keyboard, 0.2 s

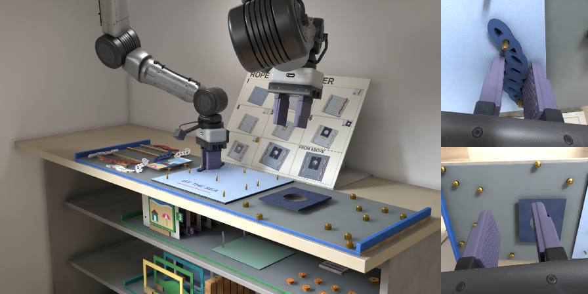R 139 198 1092, -15 97 -21, -80 0 60, 36. L -27 388 1481, -1 100 0, -41 0 91, 23. Base. Camera 415, 0 22 97, 100 0 0

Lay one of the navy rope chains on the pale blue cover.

L> z15
